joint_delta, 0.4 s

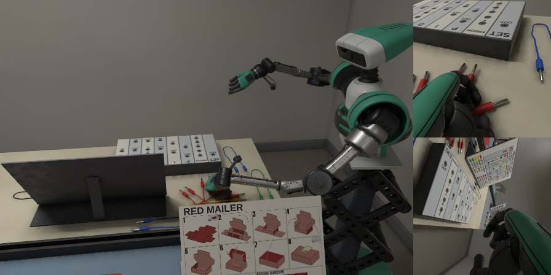R joints 48 66 -31 115 62 -49 -48, 588 -264 275, 76 -26 -59, 34 94 2, 18, tips 17 24 107, 17 70 108, 6 44 75, -10 40 66, -21 39 60. L joints 44 23 -21 58 72 -74 -25, 574 174 -2, -32 -38 -87, -82 57 5, 14, tips 17 -26 106, 17 -67 107, 6 -43 74, -10 -40 66, -22 -39 60. Torso joints 263. Base. Camera 472 1403 924, 12 -87 -48, -99 -14 0

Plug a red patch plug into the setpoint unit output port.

R502498499499500499499499t500500500i499500500m500500500r500500500l500500500 L502499499493500498499493t500495500i500504501m500500500r500500501l501500499 B500500500
